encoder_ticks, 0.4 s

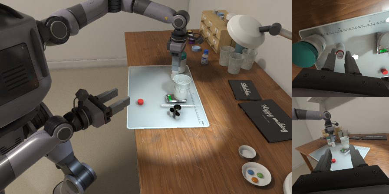R joints 48 0 -77 94 -142 13 10, 349 257 149, 14 99 1, 99 -14 -1, 52. L joints 22 100 -36 79 -78 79 1, 311 651 75, -1 0 -100, 32 -95 -1, 28. Torso joints 271. Camera 791 -167 606, -50 63 -60, 78 62 0
2597,2043,1178,3114,428,2191,2167,52,2293,3191,1640,2942,1162,2947,2059,28,271

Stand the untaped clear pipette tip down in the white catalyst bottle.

2597,2043,1178,3114,428,2191,2167,52,2297,3201,1642,2950,1164,2951,2046,32,271
